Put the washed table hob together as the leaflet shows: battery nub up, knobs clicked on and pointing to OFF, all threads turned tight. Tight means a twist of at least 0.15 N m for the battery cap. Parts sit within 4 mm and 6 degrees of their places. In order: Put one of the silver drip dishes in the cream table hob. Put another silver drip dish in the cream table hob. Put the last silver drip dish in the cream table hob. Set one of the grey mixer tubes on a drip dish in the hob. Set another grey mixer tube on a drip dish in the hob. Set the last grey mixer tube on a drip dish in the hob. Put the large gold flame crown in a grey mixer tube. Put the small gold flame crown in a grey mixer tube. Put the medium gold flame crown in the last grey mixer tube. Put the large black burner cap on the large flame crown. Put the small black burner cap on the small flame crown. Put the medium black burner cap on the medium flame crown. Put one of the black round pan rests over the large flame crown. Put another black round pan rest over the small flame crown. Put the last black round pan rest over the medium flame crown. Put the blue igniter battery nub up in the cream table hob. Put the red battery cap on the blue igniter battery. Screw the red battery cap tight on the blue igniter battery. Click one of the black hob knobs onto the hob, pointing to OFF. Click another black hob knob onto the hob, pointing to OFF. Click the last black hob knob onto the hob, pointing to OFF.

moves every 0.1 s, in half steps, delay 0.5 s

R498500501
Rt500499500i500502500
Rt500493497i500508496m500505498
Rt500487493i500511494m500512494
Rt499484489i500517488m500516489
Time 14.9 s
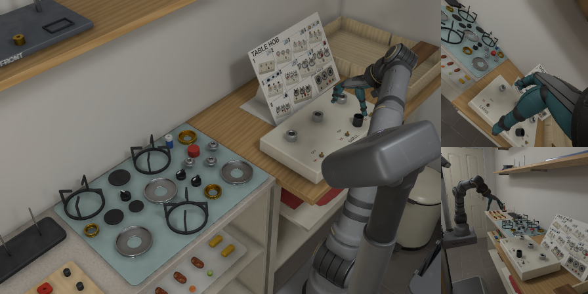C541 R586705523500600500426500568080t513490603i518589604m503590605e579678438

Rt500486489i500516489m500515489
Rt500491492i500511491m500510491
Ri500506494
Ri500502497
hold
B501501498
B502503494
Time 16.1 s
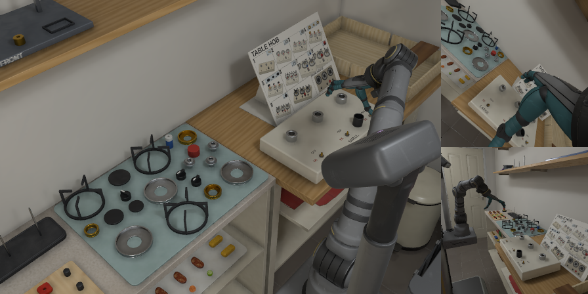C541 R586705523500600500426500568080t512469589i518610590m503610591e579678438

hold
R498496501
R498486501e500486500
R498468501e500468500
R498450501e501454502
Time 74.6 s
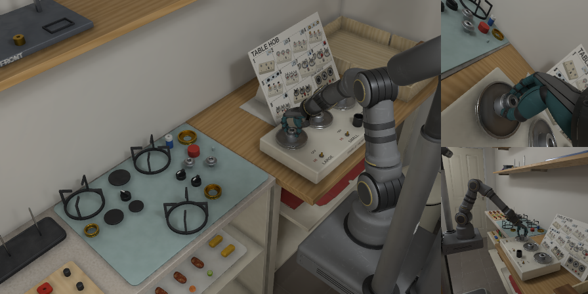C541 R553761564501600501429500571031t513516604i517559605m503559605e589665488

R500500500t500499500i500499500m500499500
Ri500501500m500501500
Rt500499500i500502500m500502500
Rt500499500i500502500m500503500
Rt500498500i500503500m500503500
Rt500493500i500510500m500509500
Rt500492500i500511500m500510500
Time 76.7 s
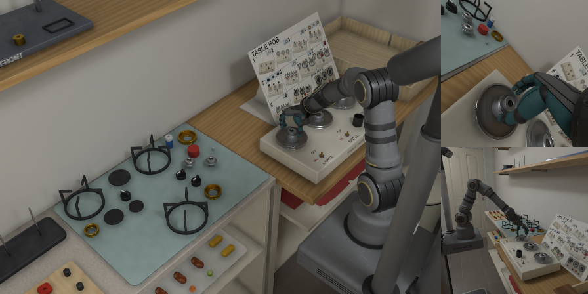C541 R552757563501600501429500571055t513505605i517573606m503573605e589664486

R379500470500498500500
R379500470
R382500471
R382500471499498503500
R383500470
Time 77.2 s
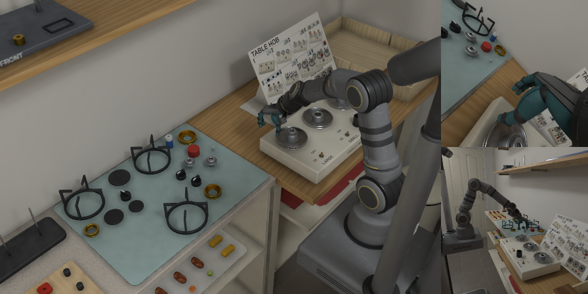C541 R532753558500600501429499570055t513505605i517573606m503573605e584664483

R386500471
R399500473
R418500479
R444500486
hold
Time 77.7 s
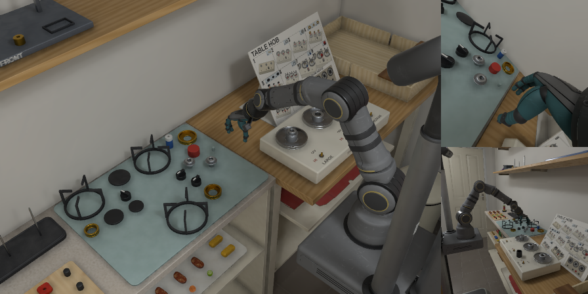C541 R502754551500600501428499569055t513505605i517573606m503573605e567669481

R490498498
hold
hold
hold
R502534504
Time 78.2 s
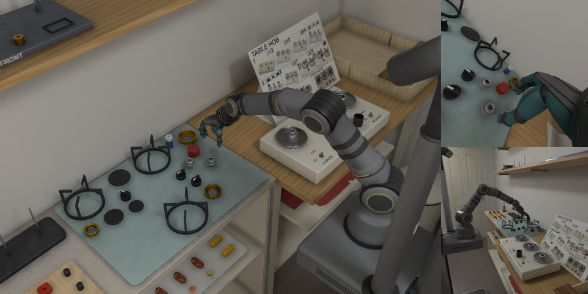C541 R486754546499600501428499569055t513505605i517573606m503573605e557675479

R502568504
R502596504
R502600504
R503586501
R502564499
R502536499
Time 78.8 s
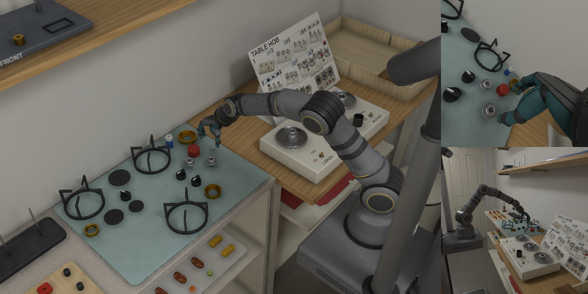C541 R485756546499600501428499569055t513505605i517573606m503573605e555677480

hold
hold
R501500502
hold
Rt500502500i500499500m500497500
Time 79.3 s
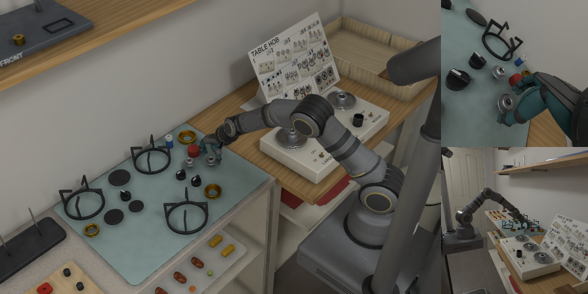C541 R485775546499600501427499569055t513505605i517573606m503573605e552684485

Rt500505500i500496500m500495500
hold
Rt500504500i500496500m500495500
Rt500504500i500496500m500495500
Rt500504500i500496500m500495500
Rt500504500i500495500m500495500
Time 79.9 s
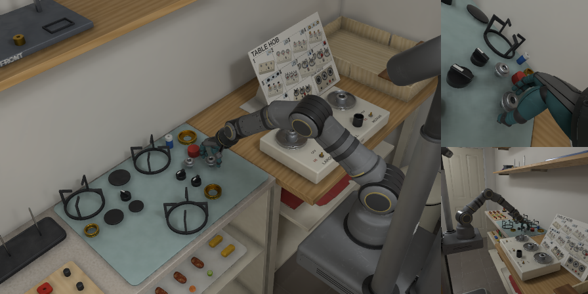C541 R485776547499600501427499569053t513506605i517573606m503571605e552684486

Rt500504500i500495500m500495500
Rt500504500i500494500m500495500
Rt499500500i500494500m500499500
Rt500501500i500498500m500499500
Rt500508499i500496499m500498499
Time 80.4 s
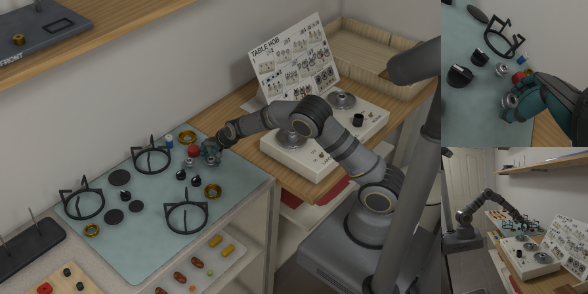C541 R485776547499600501427499569040t513512605i517566606m503563605e552684486

Rt501515497i500493498m501496498
Rt501513497
R501496502t501513498i500492499m500495499
R500484500i500492498m500494499
R500468500
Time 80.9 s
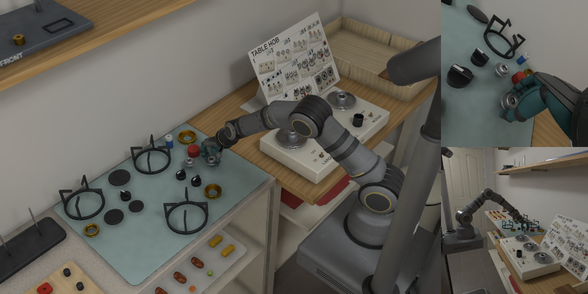C541 R485776547499600501427499569034t513513605i517561606m503560606e552684486

R500444500
R504422503
R509398504
R524386512500502500500e534456469
R554404526500504500500e545456482
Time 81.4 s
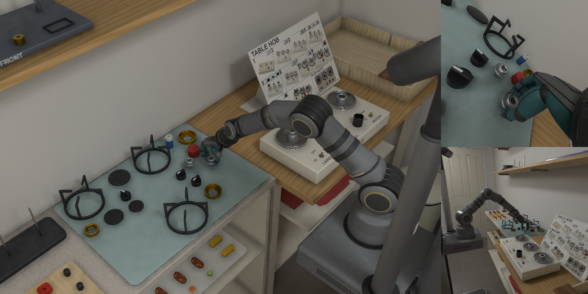C541 R485775547499600501427499569032t513515605i518560605m503560605e552684486

R587434543500506500500t502515497e555458497
R610468554500506500500t502517496i499491498m500494498
R620486560500508500500t501513498i499493499m500495499
R623496561500508500500
R625498560499508498500
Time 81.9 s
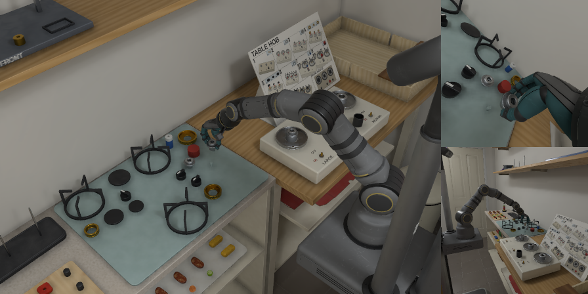C541 R487755548499600501428498569032t513515605i518560605m503559605e557676480

R625500560499506498500
R625500560499506498500
R623500561500506500500
R623500561500508500500
R622500559500508500500t501513497
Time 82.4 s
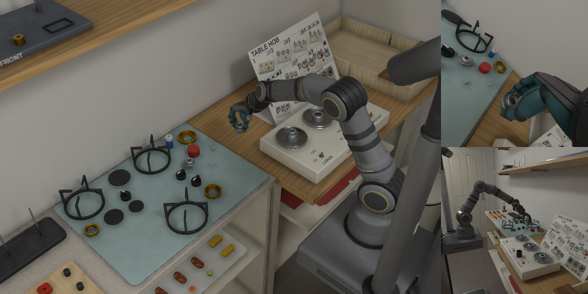C541 R515749561499600501432498573032t513515605i518560605m503560606e572668484

R622498559500508500500
R625498560500508500500
R623498561500508500500t500514497i499491498m501494498
R619500558500508500500t500516497i499490498
R614500556t501517497i499489498m501493498
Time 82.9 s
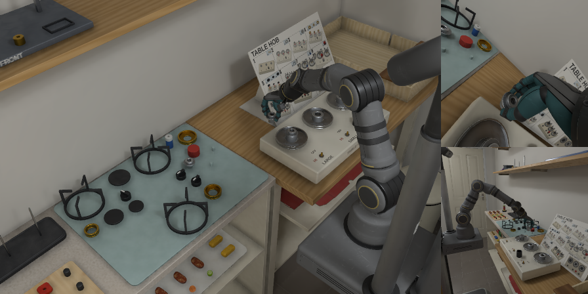C541 R542750574499600501436498577032t514515605i518560605m503560606e583667489

R598500547500506500500e519520533
R577500537
R545498522
R522498511502502499500
Rt500512498i500493498m500495498
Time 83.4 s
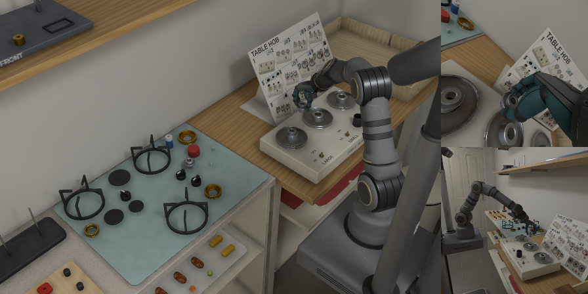C541 R567749586499600501440498580031t513516604i517560605m503560606e589668495

R500500500
hold
R497500499497500499500
R499504498487500500500
R499510498473500500500
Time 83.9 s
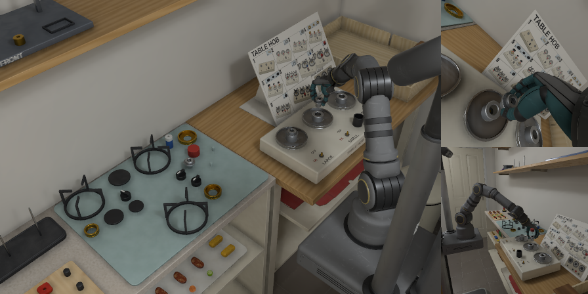C541 R580749592499600501442498582031t513515605i517560606m503559606e592672500

R501516497464500500500
R501520497462500499500
R502522499470500499500
R503522501481500498500
R501516502491500500500
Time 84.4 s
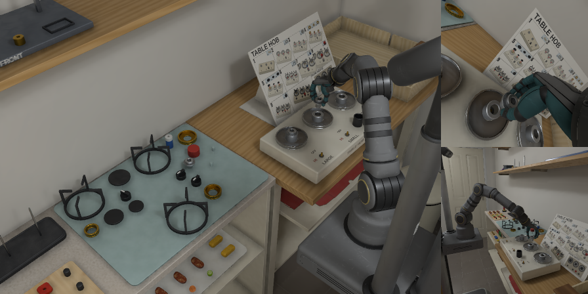C541 R579750591499600495442504581032t513515605i518560605m503559605e591673502

R500508500
hold
hold
hold
R500504504
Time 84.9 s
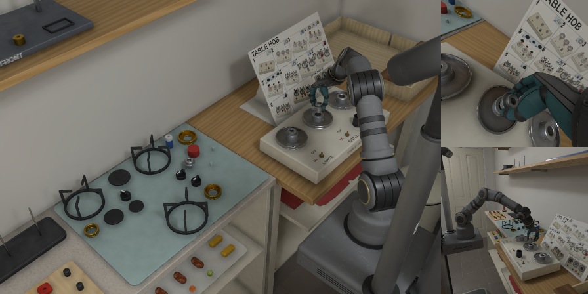C541 R580754591499597475442520579032t513515605i518560605m503559605e590680509

R499506507
R499508507
R499508507
R500508504
R499508503
hold
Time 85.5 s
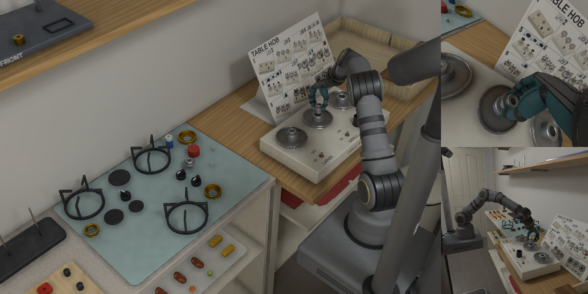C541 R580755591499597474442520579032t513515605i518560605m503559605e590681510

R500502500
hold
hold
R500502500502500499500
R499502498506500499500
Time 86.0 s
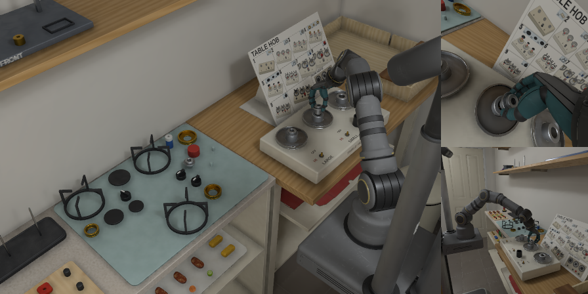C541 R580757592499597474442521579032t513515605i518560605m503559605e590682511

R498504496518500500500
R498504492530500501500
R498506487538500501500
R497510486540500500500t501516497
R499514489528500497500t501514497i500494499
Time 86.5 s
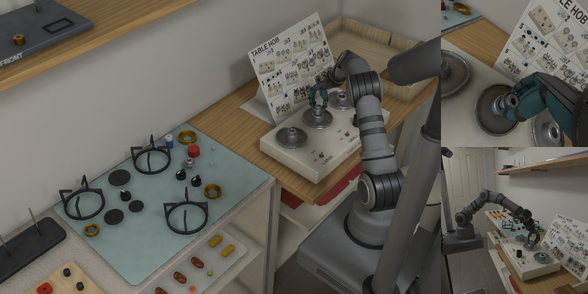C541 R580758592499597475442520579032t513515605i518560605m503559605e590682511

R500516496
R502514499t501513498
R500510500
R500506500
hold
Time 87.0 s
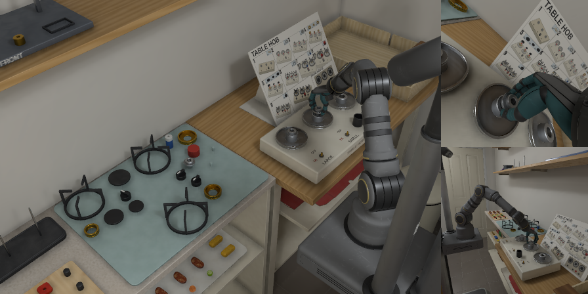C541 R580759590499600500442499581031t513515605i518560605m503559605e593674503

hold
Rt500506499i499497499m500498499
Rt500501500i500500501m500500501
R500500500t500499500i500501500m500501500
Rt500498500i500501500m500502500
Rt500498500i500502500m500502500
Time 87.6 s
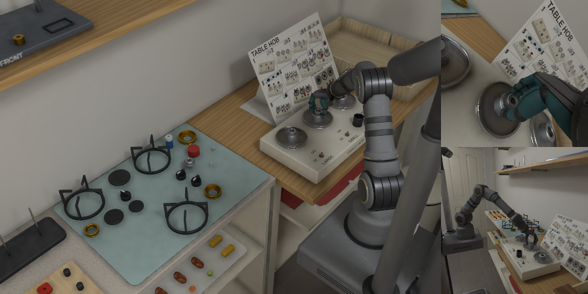C541 R580761590500600502442499581032t513515605i518560605m503559605e593674503

Rt500497500i500503500m500503500
Rt500493500i500509500m500509500
Rt500493500i500510500m500510500
hold
hold
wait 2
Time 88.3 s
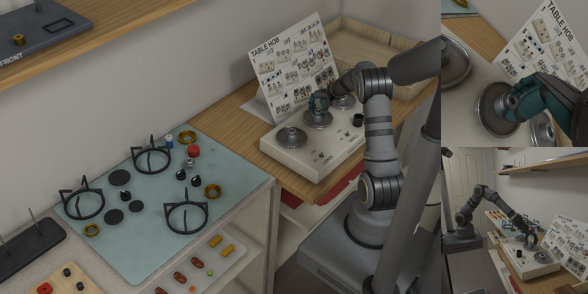C541 R580761590500600501442499581039t513511605i518564606m503563605e593674503

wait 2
R497484499
R495460498
R471450488
R434460473500496500500
R401478461500494500500
R383490456500494500500
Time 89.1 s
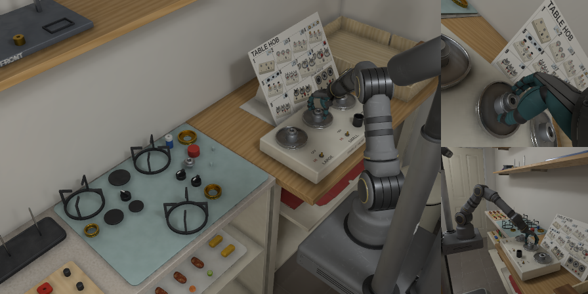C541 R580761590500600501442499581054t513505605i518573606m503572605e593674503

R379496452500494500500
R379500452500494500500
R379500452498494501500
R379500452498494501500
R381500451500494500500
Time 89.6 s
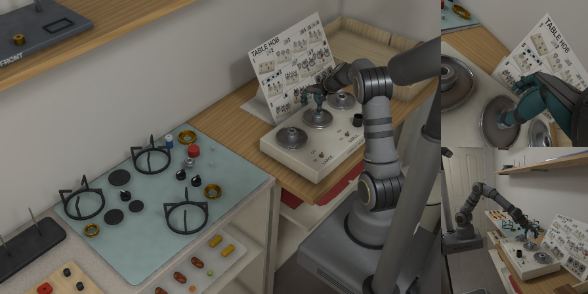C541 R570754586500600502441499580055t513505605i518573606m503572605e590670498

R381500451500492500500
R381500451
R379500452501494502500
R379498452501494502500
R379500452500492500500
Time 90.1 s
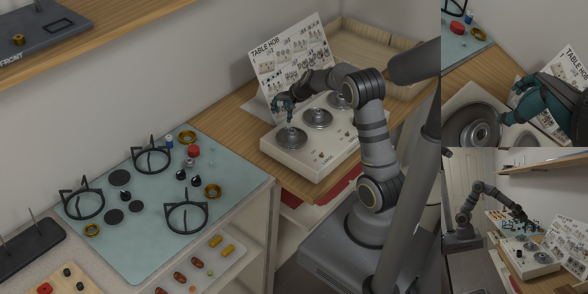C541 R543753576500600501437499578055t513505605i518573606m503572605e582668492

R381500451498492501500e434524473
R381500451e434530473
R381500451501494502500e436534472
R382500453501494502500
R382500453500494500500
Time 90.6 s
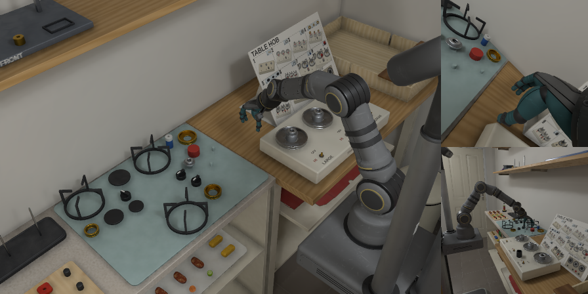C541 R514753563499600502433498574055t513505605i518573606m503572605e568671486

R384498454500494500500
R398500458500494500500
R417500466501494502500
R443500477
R471498488
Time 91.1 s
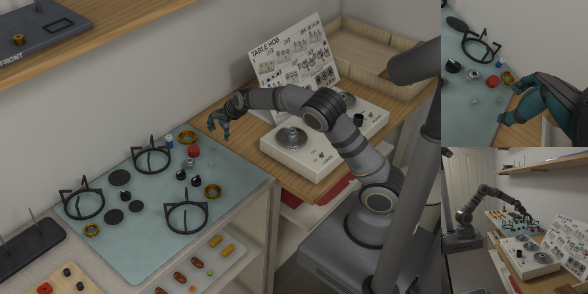C541 R490754554499600501430499571055t513505605i518573606m503572605e557677481

hold
hold
hold
R501500502
R501506502
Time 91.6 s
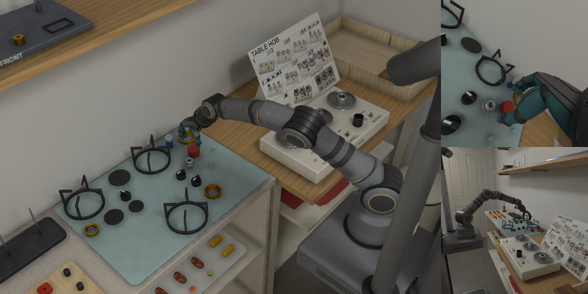C541 R467754544499600501427499568055t513505605i518573606m503572605e546687478

R501534506
R500566509
R500590509
R501598506
R502586504
R501564502
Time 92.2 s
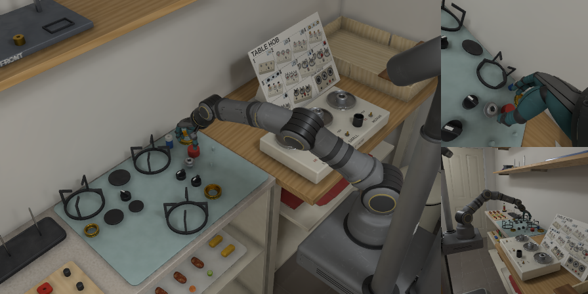C541 R467754544499600501427498568055t513505605i518573606m503572605e546688478

R501536502
hold
hold
hold
hold
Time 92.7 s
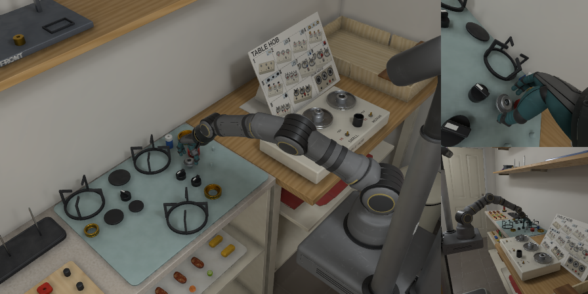C541 R467774546499600501427499568055t513505605i518573606m503572605e542696482

hold
Rt500505500i500497500m500495500
hold
Rt499505500m500495500
Rt499504500i500497500m500495500
Rt500504500i500497500m500495500
Rt500504500i500496500m500495500
Rt500504500i500495500m500495500
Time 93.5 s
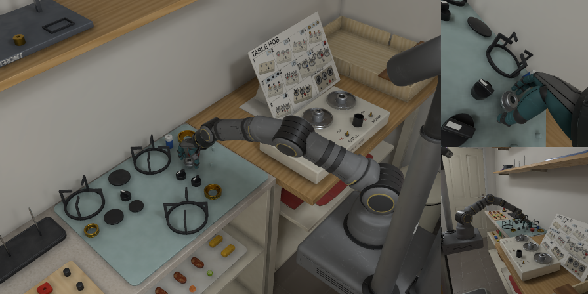C541 R467776546499600501427498568053t513506605i518573606m503571605e542697482

Rt500504500i500494500m500495500
Rt500504500i500494500m500495500
Rt500499500i500493500m501500500
Rt500503499i500497499m501498499
Rt501511498i499494498m500497498
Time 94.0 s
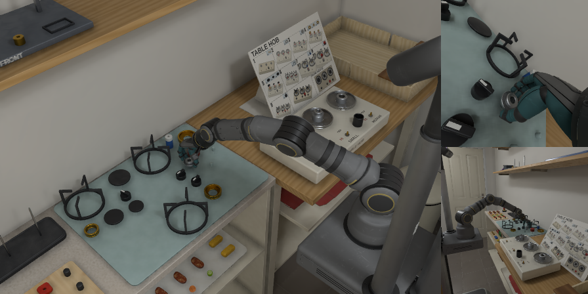C541 R467776546499600501427498568039t513513605i518568606m503563605e542697482

Rt501514498i499493498m500496499
Rm500496499
R502492499
R500480500i500492499
R500462500
